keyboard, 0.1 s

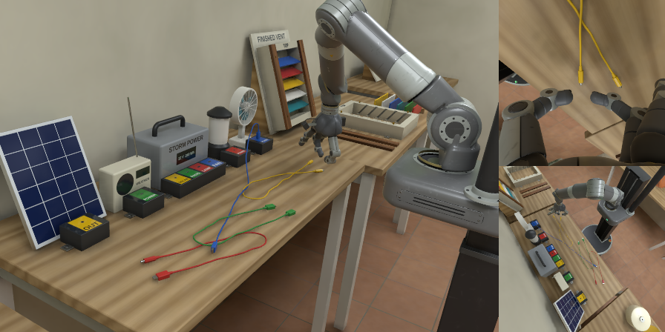R 317 593 1609, 4 100 7, -34 -6 94, 28, tips 0 -27 157, 30 124 157, 0 24 160, -30 122 160. Base. Camera 646, 3 37 93, 100 -9 0

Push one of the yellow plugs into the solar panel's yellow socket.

> ring 0 2 -1
